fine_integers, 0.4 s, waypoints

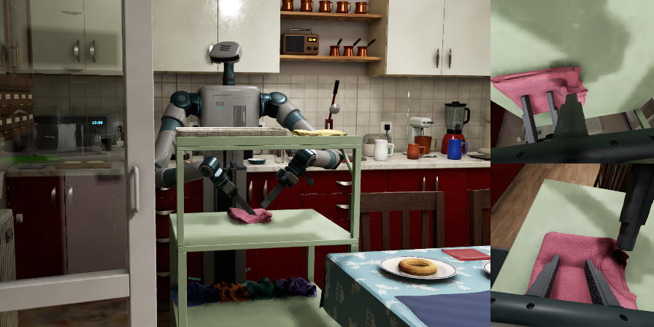R 569 6 826, 0 67 -74, 100 0 0, 50. L 653 45 870, 2 -67 -74, 100 0 3, 0. Base. Camera 2793 -467 1301, -97 20 -12, 20 98 1
56891,573,82616,-17885,-17970,-6911,5013,65273,4492,86966,17995,17687,-6550,0,0,0,0

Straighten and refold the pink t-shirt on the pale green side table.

56848,547,82478,-17917,-17958,-6802,5022,65447,4488,85142,18029,17701,-6433,1,-4,-4,3
